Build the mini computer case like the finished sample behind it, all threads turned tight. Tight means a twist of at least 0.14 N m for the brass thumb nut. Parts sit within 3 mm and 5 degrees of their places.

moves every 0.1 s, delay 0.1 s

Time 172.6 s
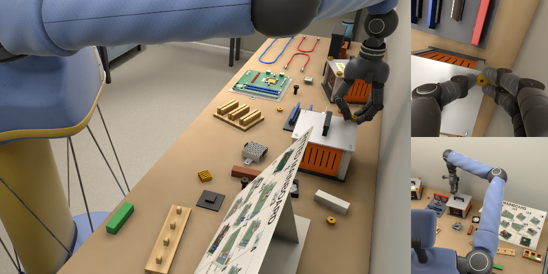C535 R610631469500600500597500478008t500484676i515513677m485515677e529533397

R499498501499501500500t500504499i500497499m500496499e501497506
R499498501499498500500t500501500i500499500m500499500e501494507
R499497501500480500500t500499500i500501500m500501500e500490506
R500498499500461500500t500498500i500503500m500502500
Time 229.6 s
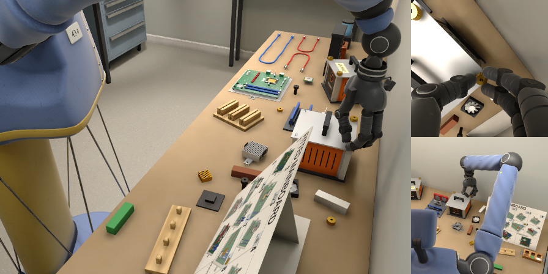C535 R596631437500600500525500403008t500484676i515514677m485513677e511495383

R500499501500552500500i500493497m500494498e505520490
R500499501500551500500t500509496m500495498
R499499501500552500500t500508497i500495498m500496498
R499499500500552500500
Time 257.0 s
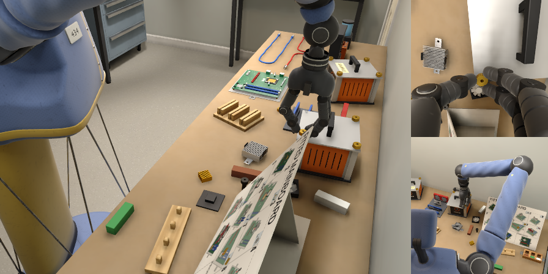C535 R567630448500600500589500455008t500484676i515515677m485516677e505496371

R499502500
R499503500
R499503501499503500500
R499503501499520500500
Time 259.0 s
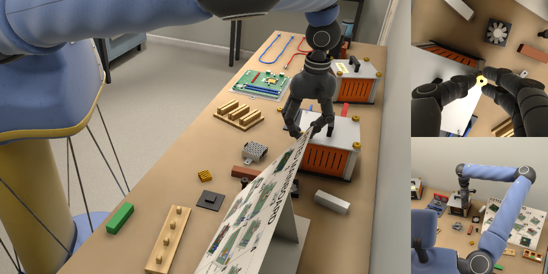C535 R568631448500600500401500512007t500484676i515513677m485514677e508515362

R498498500500548500500e501512495
R497499500500548500500
R497498501500549500500e501510497
R497498501500549500500
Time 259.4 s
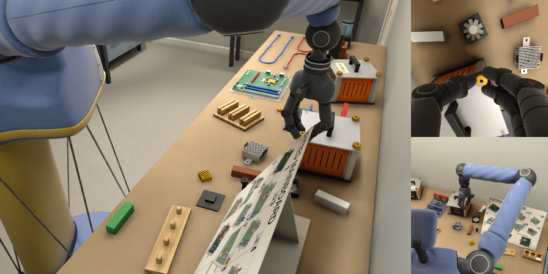C535 R568631447501600500433501574007t500484676i515513677m485514677e508519360

R497498501500549500500
R497498502500547500500e501509497
R497498502500546500500e500501499
R497498502500546499500e499492502
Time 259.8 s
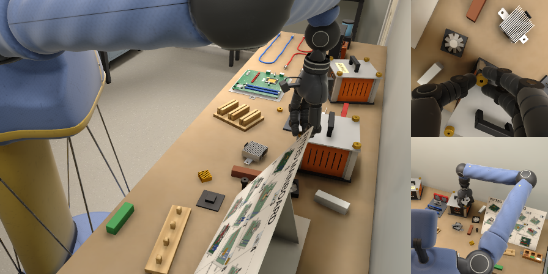C535 R567631447500600500496500600007t500484676i515513677m485514677e509523359

R497498502500547499500e500496502
R497498502500548500500
R498499503501547500500e501510497
R498498503501546500500e501506499
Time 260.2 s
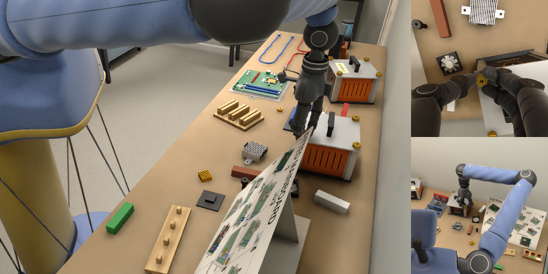C535 R567632447500600499561500579007t500484676i515513677m485514677e509522359

R498498503500545500500e500493503
R499498503500547500500e500494503
R499498503500547499500
R499498503500534499500
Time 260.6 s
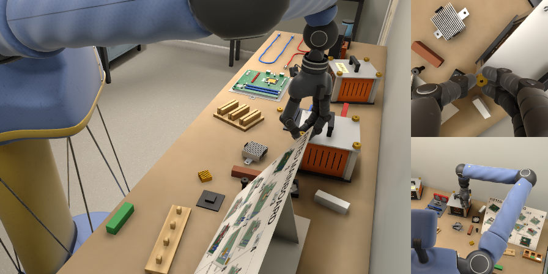C535 R566631448500600500597500523007t500484676i515513677m485514677e508520360

R499498502500515500500
R499498502500503500500
hold
Rm500494499
R499498501500500500500t500503499i500499500m500497500e499494501
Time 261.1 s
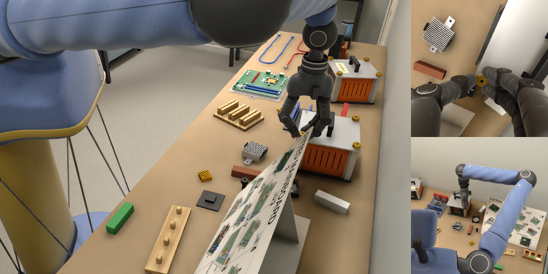C535 R566631448501600500600499501007t500484676i515513677m485514677e509523359

R499497501500501500500t500499500i500501500m500500499e499490503
R500497501500489500500t500498500i500502500m500502499e498484505
R500498500500471500500t500497500i500503500m500503499
R500497499500459500500t500497500i500503500m500503500e498489503
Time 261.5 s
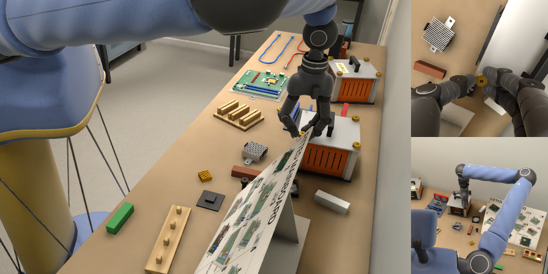C535 R567631448500600500600500506011t500482676i515514677m485516677e508518361

R500499499500455500500
R500498500500453500500i500503500m500501500e499491503
R500499501500451500500t500499500m500501501
R500498501499451500500i500503501m500501501
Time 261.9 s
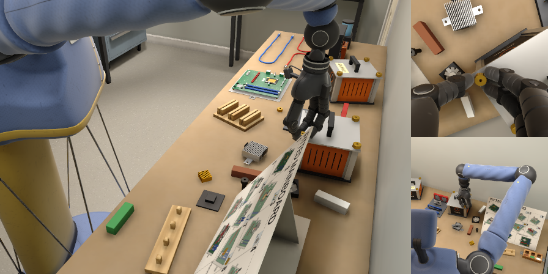C535 R567631447500600500577500564016t500479676i515517677m485519677e507513362

R500499501499452500500t500499500m500501501e499491504
R500498501500452500500
R499498501500452500500i500501500m500501500e499490505
R500498501500453500500e500497502
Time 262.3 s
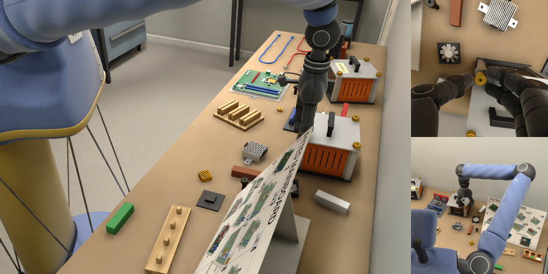C535 R567631447500600500515500599019t500478676i515520678m485520678e507509364

R500498501500453500500
R499499501500454500500
R500498502500453499500
R499499503499452499500e500490507
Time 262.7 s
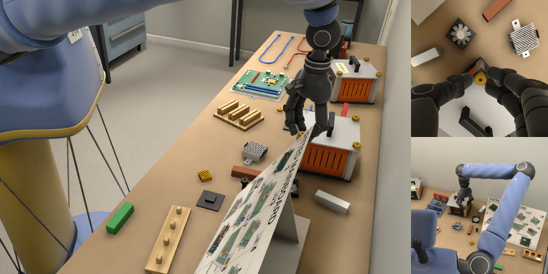C535 R568631447500600500449500586020t500478676i515520678m485521678e506506365

R499499502499450500500
R499498503500450500500e499488508
R499498502500449500500
R499498501500449500500
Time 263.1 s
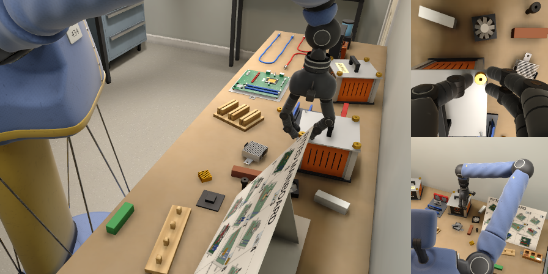C535 R568631448500600500405500530020t500478676i515520678m485521678e506501368

R499498502500449500500e499489508
R498499502500450500500
R498498502499450499500
R498498502500449500500e499488509
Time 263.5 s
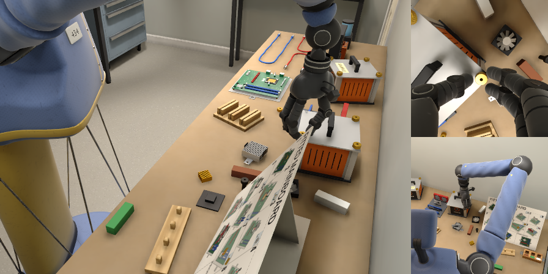C535 R568631448500600500409500458020t500478676i515520678m485521678e505496372

R498499501500449500500
R498498501500450500500
R498499501500450500500e498488511
R498498501500450500500
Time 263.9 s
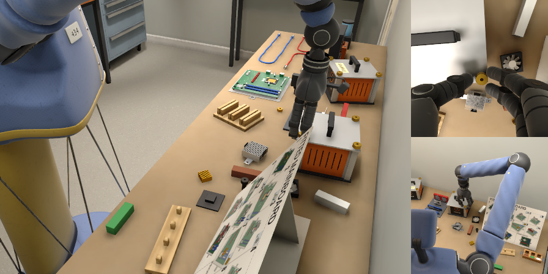C535 R567631449500600500463500407020t500478676i515520678m485521678e504490376

R498497501500449499500
R498498500500450499500e498488512
R499499500499450500500
R498499501499449500500
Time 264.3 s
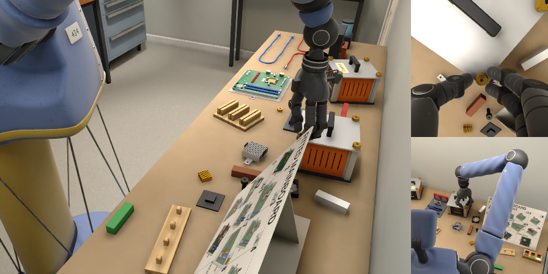C535 R567631448501600500534500406020t500478676i515520678m485521678e502483381

R498498501500450500500
R498498500500460500500
R499499500500481500500
R500498501500495500500
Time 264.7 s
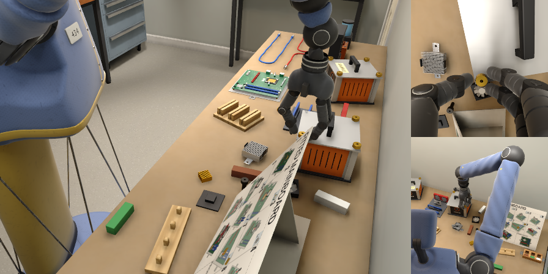C535 R567631448500600500586499450020t500478676i515520678m485521678e501478386

hold
R499498501
Rt500505500i500495500m500495500
R498498500500499500500e502505496
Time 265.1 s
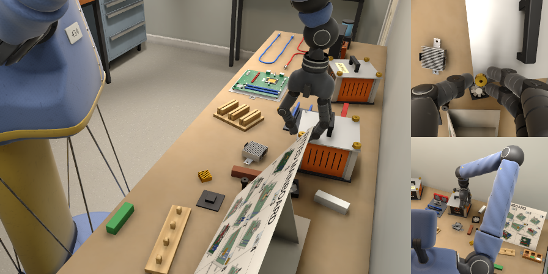C535 R567631448500600500589500454020t500478676i515520678m485520678e501478386

Rt500505500i500495500e503509491
R498499500500501500500t500502499i500498499e504512489
R498499500500505500500t500505497i500496498m500496498e505516488
R498499501500510500500t500509496i500494497m500494497e505521484
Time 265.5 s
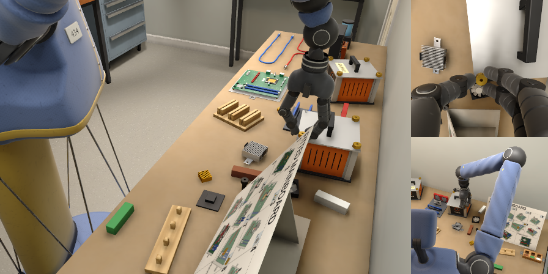C535 R566631448500600500588500453011t500483676i515516678m485516678e501480383

R499499501500521500500t500505498i500496498m500497498e508533474
R499499501500535500500t500505498m500497499e509536474
R500499501500546500500t500506498i500495499m500496499
R500499501500549500500t500507497i500494498m500496499
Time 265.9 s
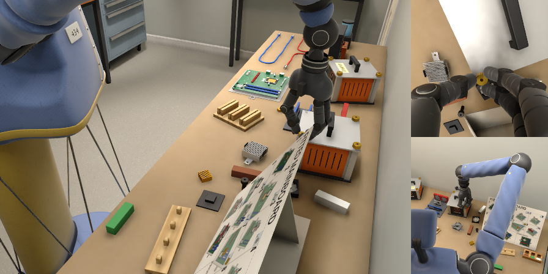C535 R567631448500600500564500424009t500484676i515515677m485514677e504491374

R499498502499550500500t500509497i500493498m500495499
R499499501500550500500e504514495
R500499501500550500500t500510497
R499499500500550500500t500510496i500492497
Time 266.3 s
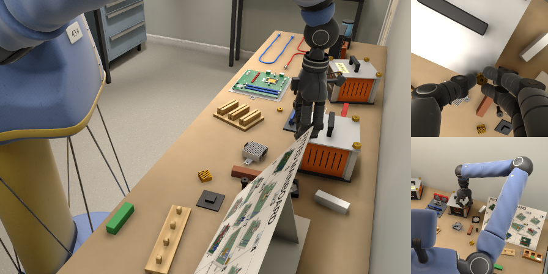C535 R567631448500600500496500400007t500484676i515514677m485513677e505497370

R499499501500549500500
R499499500500549500500e504514495
R499499500500550500500
R499499500500550500500
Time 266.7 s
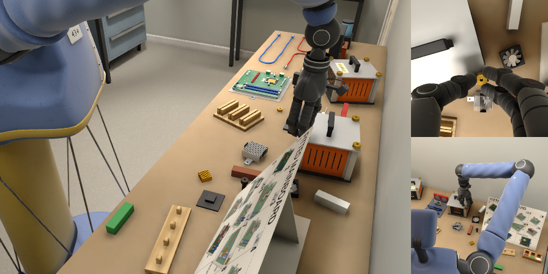C535 R568631448501600500431501427007t500484676i515514677m485513677e506503367

R499500500500549500500e503513496
R498500500500546501500e503507500
R498499500500544501500e502503501
R498499500500546500500t500510496i500494498
